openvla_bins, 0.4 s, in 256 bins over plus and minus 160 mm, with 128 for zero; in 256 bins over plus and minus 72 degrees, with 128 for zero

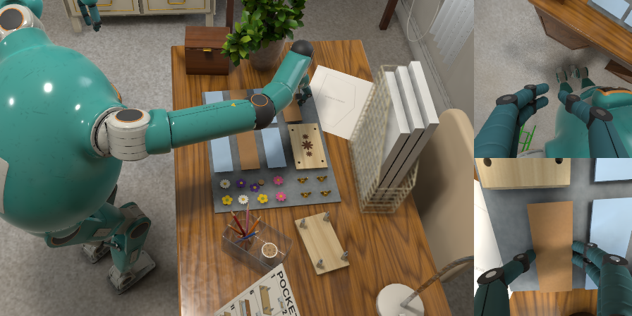R 178 -184 1617, -5 55 84, -99 7 -11, 53, tips 0 -34 145, 12 35 146, -12 35 146. L -403 -381 1357, -6 54 84, 50 74 -45, 14, tips 0 16 146, 12 -14 147, -12 -14 147. Base. Camera 1271, 5 -54 -84

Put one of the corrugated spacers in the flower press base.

128 125 123 128 128 128 76 128 127 128 128 128 128 128 129 128 128 128 128 128 128 128 29 128 128 128 128 128 128 128 128 128 128 128 128
